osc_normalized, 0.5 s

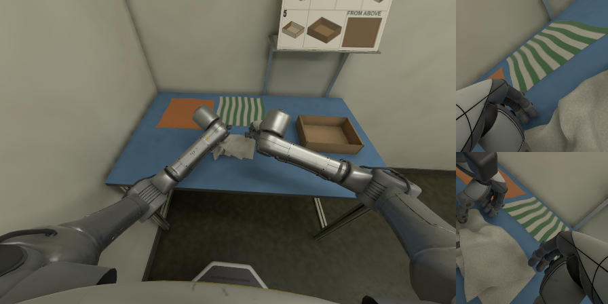R 655 -68 865, 1 0 -100, 98 21 2, 70, tips 12 8 134, 25 94 135, 6 94 135, -11 94 132. L 722 116 819, 0 1 -100, -100 -1 0, 56, tips 13 -14 134, 25 -87 136, 6 -86 135, -12 -87 131. Base. Head 5 50. Camera 133 6 1415, 64 6 -77, 9 -100 0

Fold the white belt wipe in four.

[0.000, 0.000, 0.000, 0.000, 0.000, 0.000, -0.35, 0.000, 0.000, 0.000, 0.000, 0.000, 0.000, 0.000, 0.000, 0.000, 0.000, 0.000, 0.000, 0.001, -0.002, -0.012, 0.000, 0.000, 0.000, 0.10, 0.006, -0.035, -0.001, 0.000, 0.030, 0.000, 0.000, 0.028, 0.001, 0.000, 0.029, 0.002, 0.000, 0.000, 0.000, 0.000, 0.000]
